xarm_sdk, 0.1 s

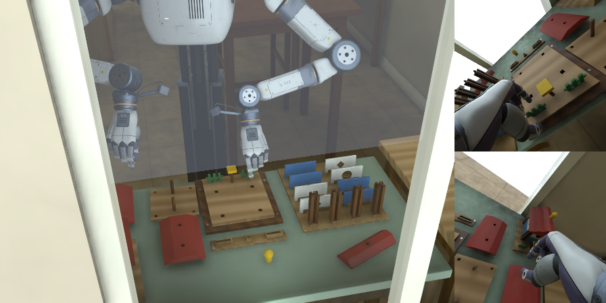R 548 -108 200, 0 0 -100, 100 0 0, 11, tips 15 28 125, 15 65 125, 6 43 74, -10 40 66, -21 39 59. L 373 196 43, -4 0 -100, -98 -19 4, 30, tips 15 -16 124, 15 -77 125, 6 -44 74, -10 -40 66, -22 -39 59. Base. Camera 1729 257 1066, -81 -8 -57, -6 100 -4
right.set_servo_cartesian([547.6, -107.6, 200.1, -180.0, 0.0, 89.9])
right.set_gripper_position(99)
right.move_thumb(15.4, 28.1, 124.6)
right.move_index(15.1, 65.1, 125.4)
right.move_middle(6.4, 43.4, 73.7)
right.move_ring(-9.6, 40.1, 65.8)
right.move_little(-21.1, 38.5, 59.4)
left.set_servo_cartesian([373.5, 196.2, 42.6, 177.6, 0.5, -78.9])
left.set_gripper_position(265)
left.move_thumb(15.4, -15.6, 124.0)
left.move_index(15.5, -77.5, 125.0)
left.move_middle(6.5, -43.5, 74.1)
left.move_ring(-9.9, -40.3, 66.2)
left.move_little(-21.6, -39.4, 59.3)
base.move(0.0, 0.0, 0.0)

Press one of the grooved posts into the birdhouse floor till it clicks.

right.set_servo_cartesian([547.6, -107.5, 199.9, -180.0, 0.0, 89.9])
right.set_gripper_position(97)
right.move_thumb(15.3, 28.2, 124.6)
right.move_index(15.3, 64.9, 125.4)
right.move_middle(6.3, 43.5, 73.4)
right.move_ring(-9.6, 40.1, 65.9)
right.move_little(-20.6, 38.6, 58.6)
left.set_servo_cartesian([373.5, 196.2, 43.6, 177.6, 0.5, -78.9])
left.set_gripper_position(268)
left.move_thumb(15.6, -15.7, 123.9)
left.move_index(15.1, -78.0, 125.1)
left.move_middle(6.5, -43.5, 74.2)
left.move_ring(-9.9, -40.3, 66.5)
left.move_little(-21.4, -39.5, 59.4)
